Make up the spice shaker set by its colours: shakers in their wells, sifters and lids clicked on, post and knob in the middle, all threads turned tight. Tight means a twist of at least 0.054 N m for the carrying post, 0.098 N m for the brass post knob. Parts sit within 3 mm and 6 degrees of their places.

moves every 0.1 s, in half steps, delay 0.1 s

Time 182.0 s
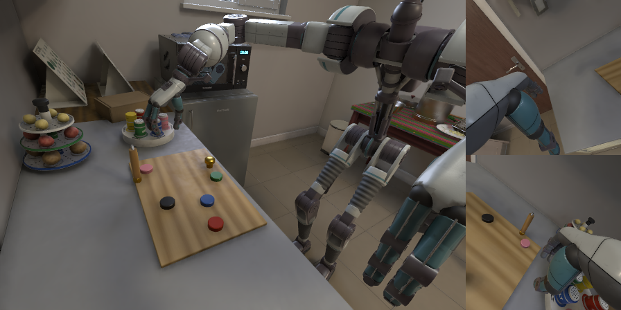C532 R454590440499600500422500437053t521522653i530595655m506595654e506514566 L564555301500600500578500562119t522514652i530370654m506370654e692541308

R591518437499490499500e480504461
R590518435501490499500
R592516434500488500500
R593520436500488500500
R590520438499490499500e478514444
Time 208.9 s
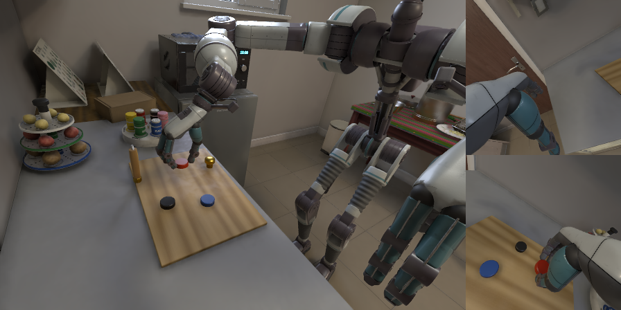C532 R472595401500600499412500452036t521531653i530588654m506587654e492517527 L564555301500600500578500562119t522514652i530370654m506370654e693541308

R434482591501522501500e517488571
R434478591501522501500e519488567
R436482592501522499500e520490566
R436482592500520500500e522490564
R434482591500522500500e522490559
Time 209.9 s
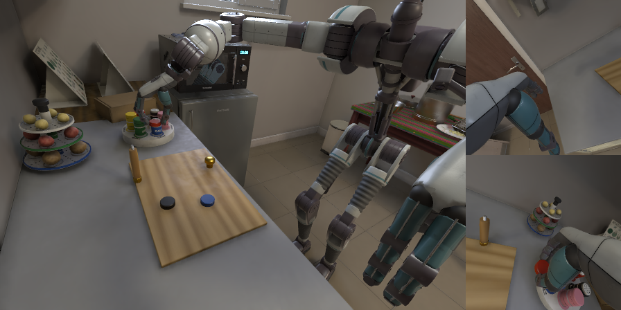C532 R439585448500600500401500489036t521531653i530588654m506587654e502512559 L564556301500600500578500562119t522514652i530370654m506370654e692541308

R434482594501522501500e520496536
R436482592501522501500e517494530
R437482591500522500500
R436484590500522500500
R439494587501520501500
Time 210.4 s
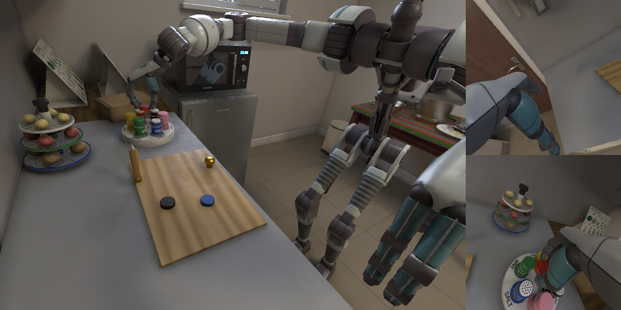C532 R423581471501600499400501508036t522531653i530587654m506587654e507511568 L564555301500600500578500562119t522514652i530370654m506370654e692541308

R445510579501518501500
R460528559501512501500
R475538534
R488534514501502501500
R496524504e499498499
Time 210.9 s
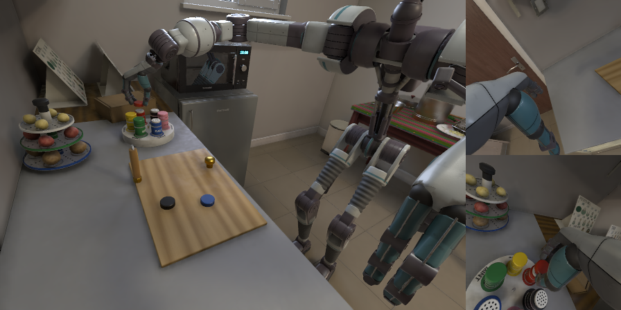C532 R412586486500600500402500519036t522531653i530587654m506587654e510513571 L564555301500600500578500562119t522514652i530370654m506370654e692541308

R500512500
hold
R500500500
hold
hold
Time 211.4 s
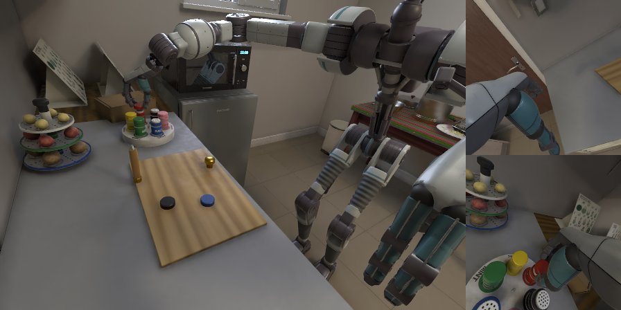C532 R412588487500600500402500519036t522531653i530587654m506587654e509513571 L564555301500600500578500562119t522514652i530370654m506370654e692542308

hold
R500504500
R501510501
R501518501
R500520500
R500518500
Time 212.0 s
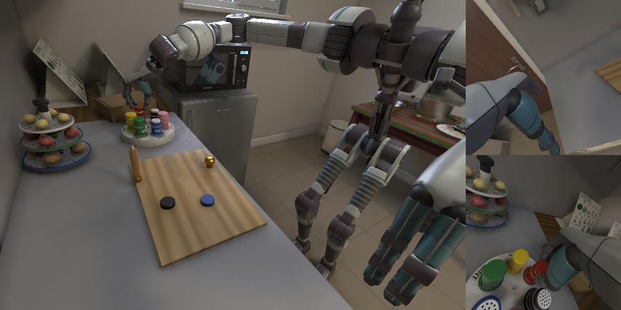C532 R412590487500600500402500519036t522531653i530587654m506587654e509513571 L564555301500600500578500562119t522514652i530370654m506370654e692542308

R500512500
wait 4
Rt500501500i500499500
Rt500499500i500501500m500501500
hold
Rt500499500i500501500m500502500
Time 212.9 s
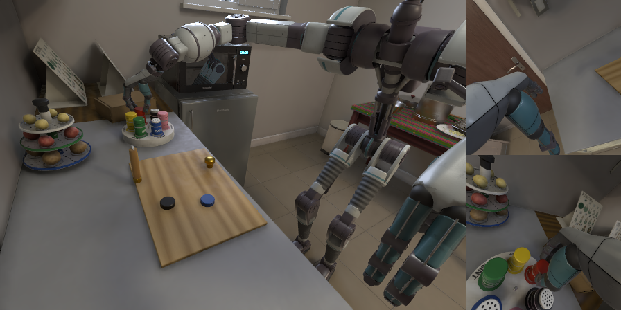C532 R412592487500600500402500519037t522531653i530588654m506587654e509514571 L564555301500600500578500562119t522514652i530370654m506370654e692542308

Rt500499500i500501500
Rt500497500i500503500m500503500
Rt500496500i500504500m500503500
Rt500495500
Ri500501500
R500498500i500499500
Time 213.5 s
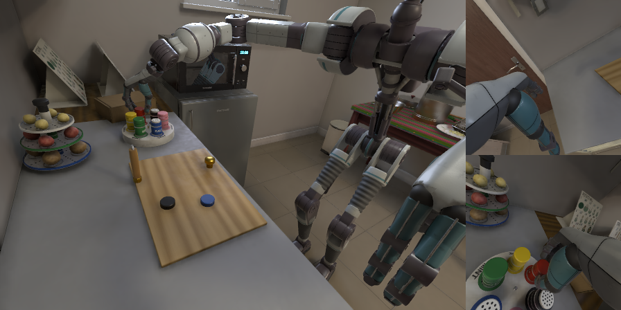C532 R412593487500600500402500519046t521526653i530593654m506592654e509514571 L564555301500600500578500562119t522514652i530370654m506370654e692542308

R500488500t500496500i500502500m500503500
R501474499
R505452493499498499500
R512438483499496499500
R530446461500488500500
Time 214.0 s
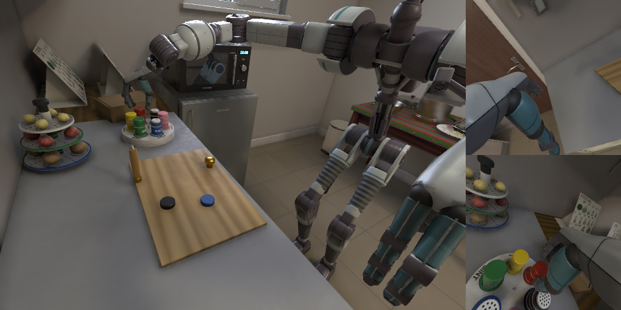C532 R412588486500600500402500519053t521522653i530595654m506595655e510513571 L564555301500600500578500562119t522514652i530370654m506370654e692542308

R548468437500480500500e497488494
R560492420500476500500e495492491
R564508413500474500500e489496483
R568528412501472499500e487508480
R564520410500470500500e485506475
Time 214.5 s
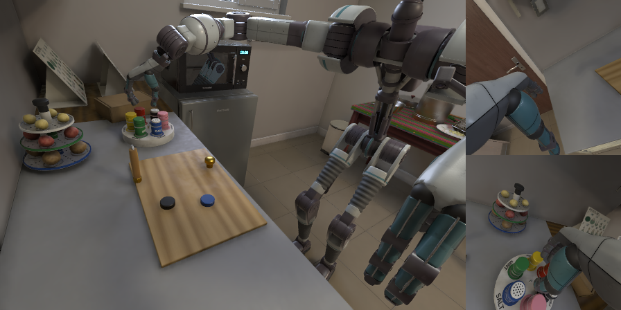C532 R424581471500600500400500503053t521521653i530595654m506595655e509511570 L565556301501600500578499562119t522514652i530370654m506370654e692541308

R564524410499470499500e484504474
R564522408499470499500
R563524409499472499500
R560522406500472500500
R557524406500472500500e476506451
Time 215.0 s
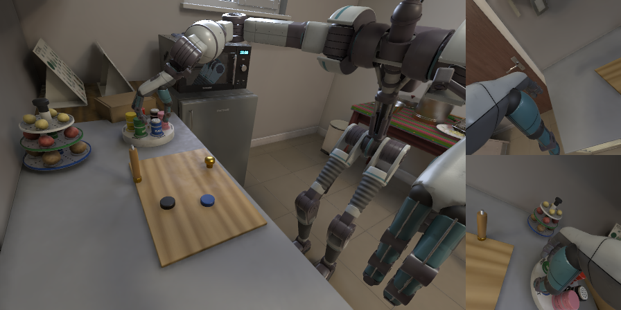C532 R440586448500600500403500477053t521521653i530595654m506595655e504513562 L564555301500600500578500562119t522514652i530370654m506370654e692541308

R556522404499470499500e476506448
R553522404499470499500e475502444
R552526403499472499500
R546522400499472499500
R543522397500472500500
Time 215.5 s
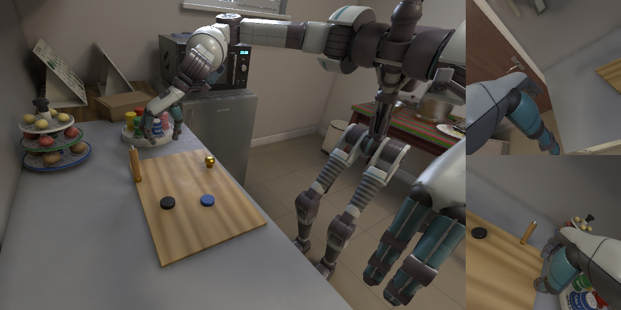C532 R454592424500600500412500453053t521521653i530595654m506595655e498515548 L564556301501600500578500562119t522514652i530370654m506370654e692541308

R538522397500472500500e477510423
R536522395499472501500e479506416
R531522395497472500500e482508413
R527522393499470499500e485512410
R521524399499472499500e489514415
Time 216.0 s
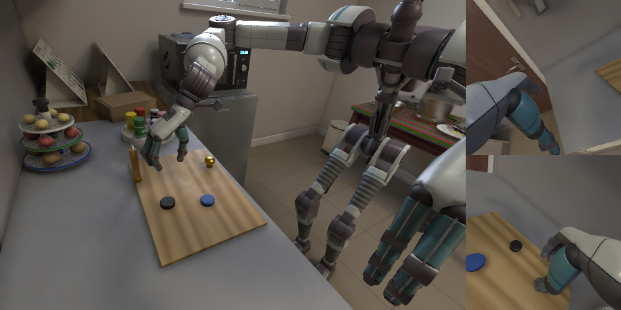C532 R464598397500600500426500433053t521521653i530595654m506595655e492517528 L564555301501600500578500562119t522514652i530370654m506370654e692541308

R516524406499476501500e493514419
R511524424499482501500e497516435
R508522441499486501500e499514449
R503518465e500510467
R501514483
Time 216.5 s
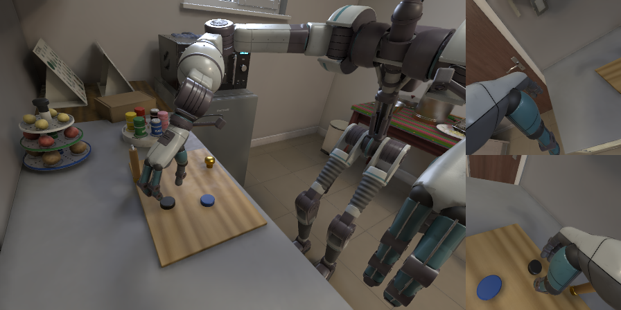C532 R468604376500600501440501420053t521521653i530595654m506595655e491521508 L564556301501600500578500562119t522514652i530370654m506370654e692541308

R499508496
R499504499
hold
hold
hold
R501506501
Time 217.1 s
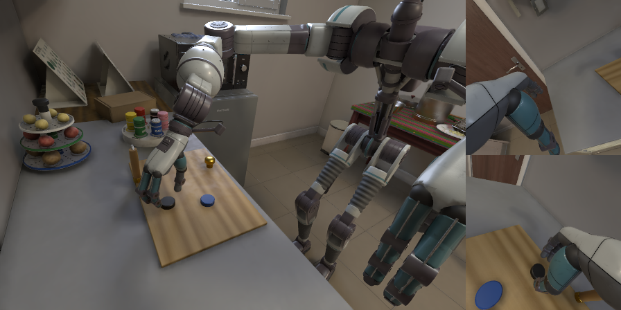C532 R468606373500600500441500419053t521521653i530595654m506595655e491522506 L564555301500600500578500562119t522514652i530370654m506370654e692541308

R501514501t500503500i499499500m500498500
R500526500t500502500m500499500
R501530499t500505500i500498500m500499500
R501526499t500501500i500499500m500499500
R500516500
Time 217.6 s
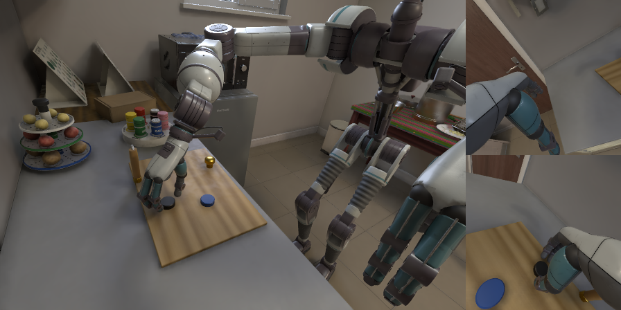C532 R468611373500600500441500419048t521525653i530593654m506594654e491524505 L564555301500600500578500562119t522514652i530370654m506370654e692541308

Rt500503500i500498500m500498500
hold
R500504500i500498500
Rt500504499i500498500m500499500
Ri500498500m500498500
hold
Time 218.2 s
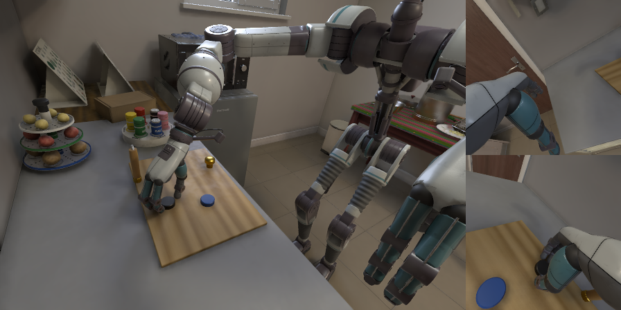C532 R468612373500600500441500419044t521527653i530591654m506591654e491525505 L564555301500600500578500562119t522514652i530370654m506370654e692541308

Rt500502500i500499500
Ri500499500
R499502501m500499500
Rt500502500i500498500
Rm500499500
R500502500m500499500
Rt500502500i500498500m500499500
Rm500499500
R500500500t500502500m500499500
R500496500
R500490500
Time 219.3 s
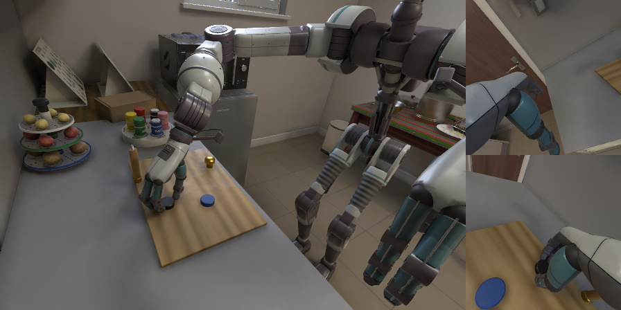C532 R468612373500600500441500419037t522531653i530588655m506588654e491525505 L564555301500600500578500562119t522514652i530370654m506370654e692541308

R498480504t500503500i500498500m500498500
R498472513e498480515
R494462535500496500500e499472540
R489454562499494499500t500504499i500497499e500470568
R483456590499492499500e504468589
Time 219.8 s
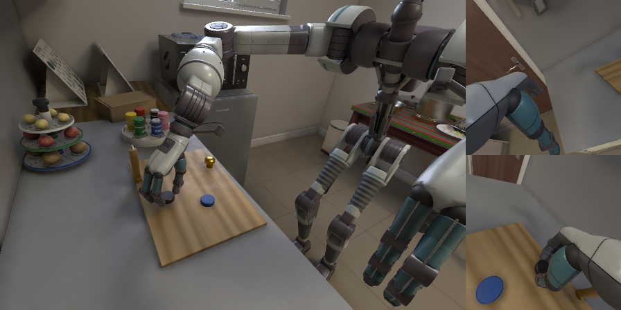C532 R468607376499600500442500419036t522531653i530588655m506587655e491522509 L564555301500600500578500562119t522514652i530370654m506370654e692541308

R478466605501492499500m500498499
R475472611501492499500
R472476611501492499500
R468476609499490499500e525482600
R463476608499490499500
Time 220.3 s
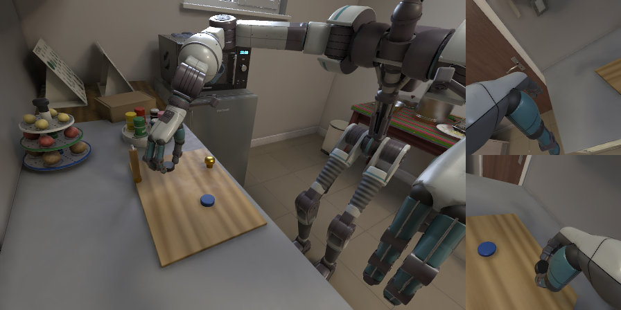C532 R462598401500600500447500415035t522531653i530587654m506587654e494516534 L564555301500600500578500562119t522514652i530370654m506370654e692541308

R462476609501490499500
R462478609501492499500
R458476607501492499500
R456476606501490499500e534490572
R456478606501490499500e534488566
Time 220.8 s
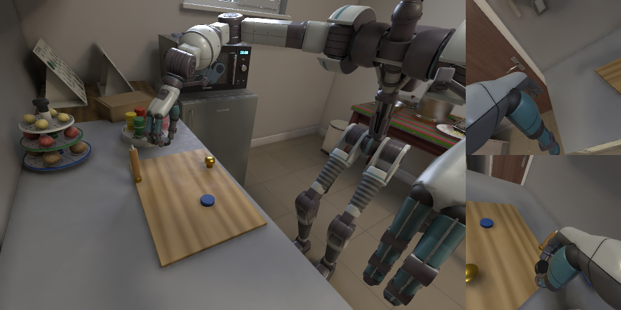C532 R453592428500600500455500411035t522531653i530587654m506587654e502513557 L564555301500600500578500562119t522514652i530370654m506370654e693541308

R457476603500492500500e536492565
R455478604500492500500e535498558
R455476604501490499500e534500551
R455474604501490499500e532496546
R456478606501492499500e530496541
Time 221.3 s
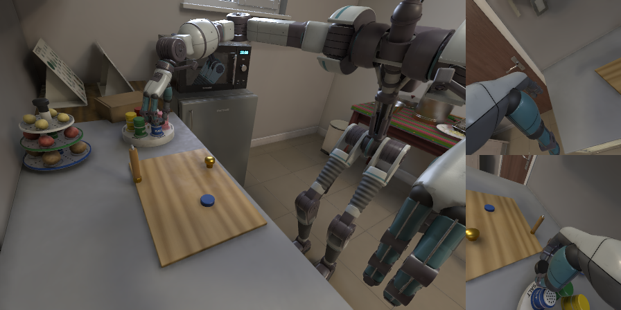C532 R442586455500600500462500407035t522531653i530587654m506587654e511512573 L564555301500600500578500562119t522514652i530370654m506370654e692541308

R456480606500492500500
R455476604500490500500
R461492602501490499500
R465504592501492499500
R475526570
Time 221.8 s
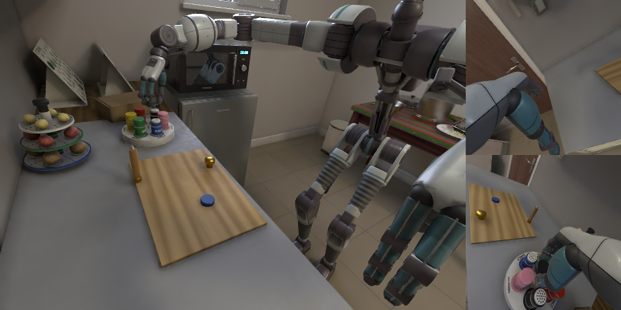C532 R431581481500600499470499404035t522531653i530587654m506587654e518512582 L564555301500600500578500562119t522514652i530370654m506370654e693541308

R481536545
R492536521
R497524508
R500512500
R500506500
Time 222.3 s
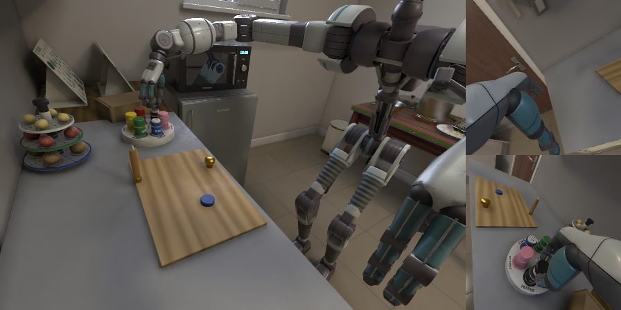C532 R427588492501600500472500404035t522531653i530587654m506587654e519513584 L564555301500600500578500562119t522514652i530370654m506370654e693541308

hold
hold
hold
R499504499
R499510499
R499518499
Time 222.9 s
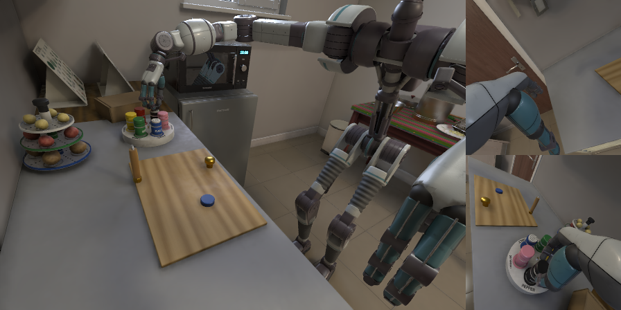C532 R427589492500600500472500404035t522531653i530587654m506587654e519513584 L564555301500600500578500562119t522514652i530370654m506370654e693541308

R500520500
R500516500
R500510500
hold
hold
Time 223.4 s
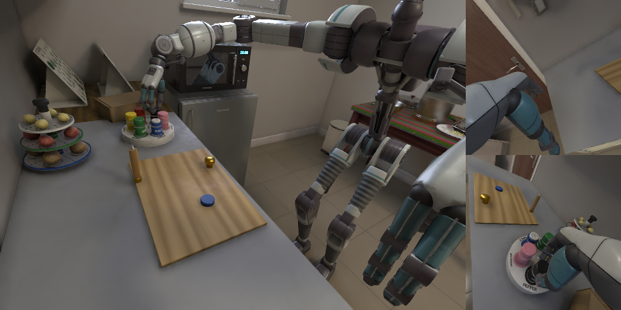C532 R427592492500600500472500404035t522531653i530587654m506586654e518514583 L564555301500600500578500562119t522514652i530370654m506370654e693541308

R500504500500498500500
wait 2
Rt500503499i500498500m500499500
Rt500501500i500499500m500499500
Rt500499500i500501500m500501500
hold
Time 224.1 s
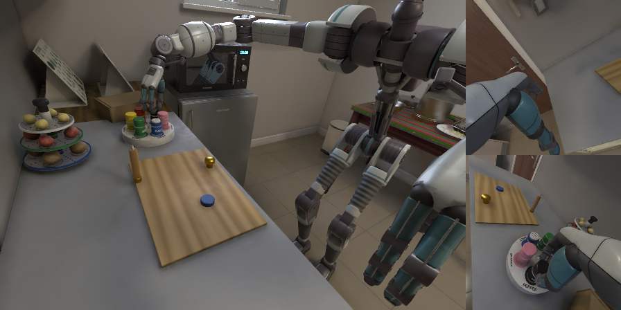C532 R427592492500600500473500404036t522530653i530587654m506586654e518514583 L564555301500600500578500562119t522514652i530370654m506370654e693541308

Rt500499500i500501500m500501500
Rt500499500i500501500m500502500
Rt500497500i500503500m500503500
Rt500497500i500504500m500503500
Rt500496500
Ri500501500m500502500
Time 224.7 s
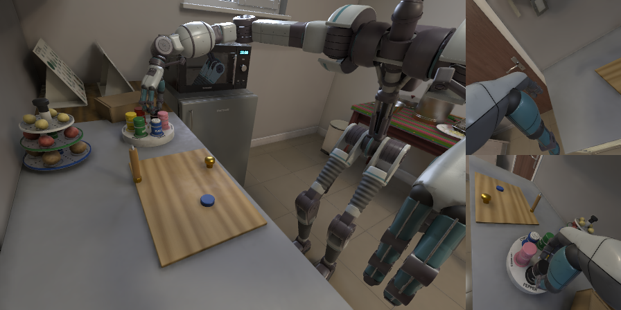C532 R427593492500600500473500404045t521526653i530592654m506591654e518514583 L564555301500600500578500562119t522514652i530370654m506370654e693541308

R500498500t500498500
R500486500t500496500i500503500m500504500
R502472496m500503500
R514456479500504500500i500502500
R526452457500508500500
R542466428500512500500
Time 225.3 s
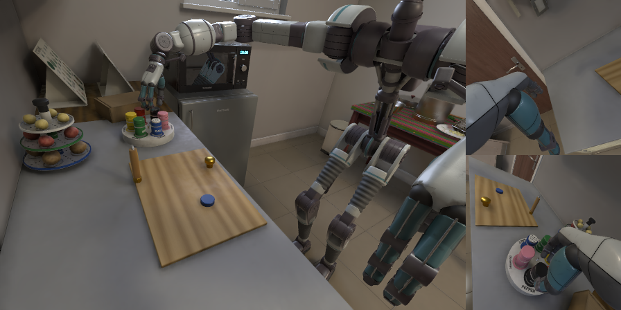C532 R428588491501600500472500404052t521522653i530595654m506595654e519513584 L564555301500600500578500562119t522514652i530370654m506370654e693541308

R554488409500516500500e493490495
R562510399500516500500
R562514393499518501500
R566516389499518501500
R563522398500520500500
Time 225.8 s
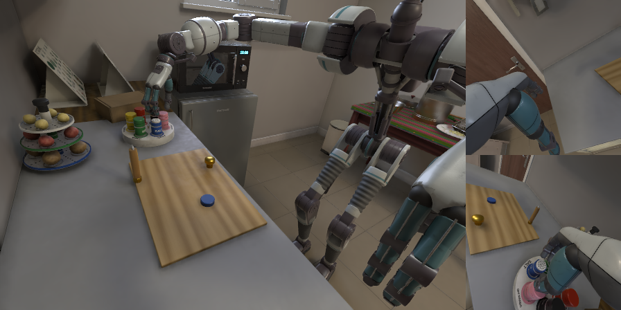C532 R441585469500600500460500409053t521522653i530595654m506595654e517512582 L564555301500600500578500562119t522514652i530370654m506370654e692541308

R563520398499518499500
R562518399499518499500e466502452
R562520399500518500500e464502446
R562520396499518501500e460502436
R563524398500518500500e459508429
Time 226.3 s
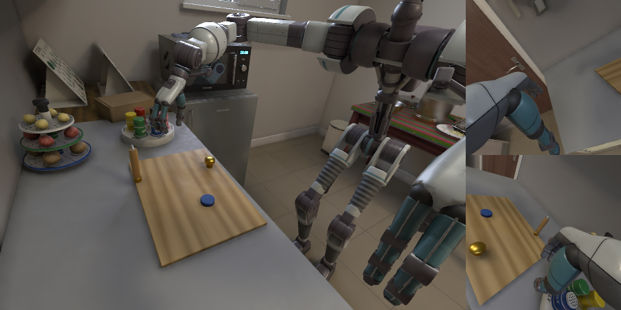C532 R456590443500600500445501416053t521522653i530595654m506595654e509513570 L564555301500600500578500562119t522514652i530370654m506370654e692541308

R560520398500518500500e458512419
R560520398500518500500e458510414
R562522399499518501500
R562520399499518501500
R563518398500518500500e466518393
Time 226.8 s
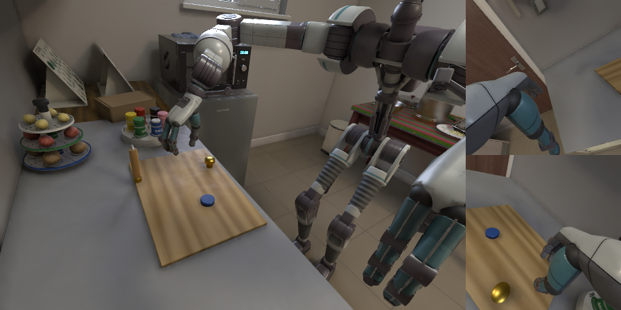C532 R472595418500600500433500426053t521522653i530595654m506595654e499515550 L564556301501600500578500562119t522514652i530370654m506370654e692541308

R563520398500518500500e470518386
R562520399500518500500e476522380
R560522403500518500500e482524383
R556522407500516500500e489528385
R545522422499514501500e495524404
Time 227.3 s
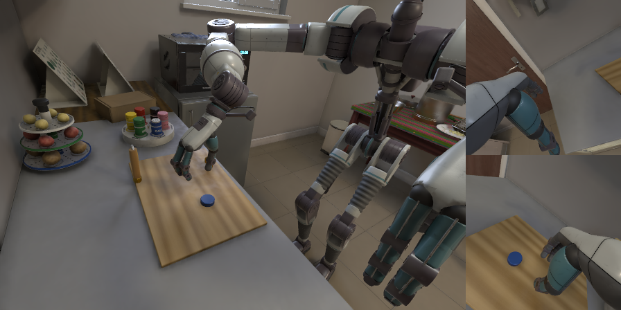C532 R488600392501600500422501438053t521522653i530595654m506595654e492521521 L564556301501600500578500562119t522514652i530370654m506370654e692541308

R535520440499510501500
R523518465
R513516482
R503510494
R501504499500500500500
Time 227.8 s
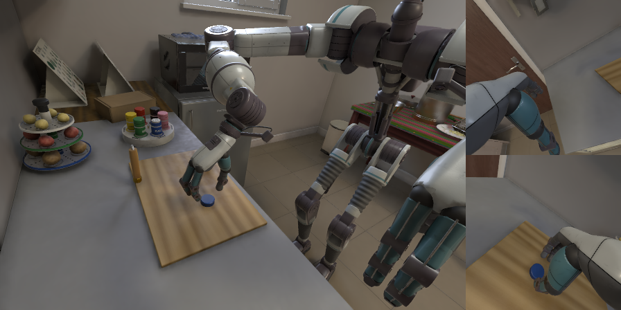C532 R496605379500600500417500444053t521522653i530595654m506595654e491526504 L564555301500600500578500562119t522514652i530370654m506370654e692541308

R500500500
hold
hold
hold
R500508500
R500514500t500502500i500499500m500499500
